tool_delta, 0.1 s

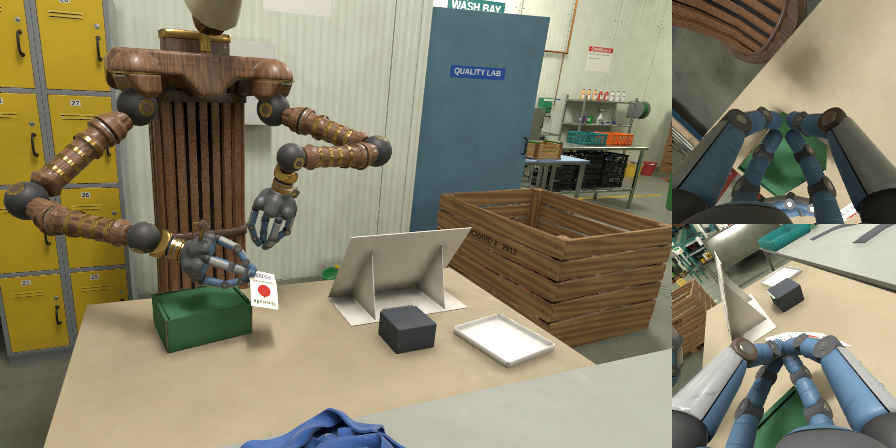R -204 491 1120, 95 31 4, -27 87 -40, 0, tips 0 -10 179, 12 0 178, 0 9 178, -12 0 179. L -194 476 1328, -27 95 13, 90 21 37, 14, tips 0 17 179, 16 0 179, 0 -17 179, -16 0 179. Base. Camera 682, 2 29 96, 100 -5 0

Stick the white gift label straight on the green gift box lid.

R488516450502494505500t500511493i488502493m498480487r520499488 L455470504501500500501t500500500i500500500m500500500r500500500 B500500500
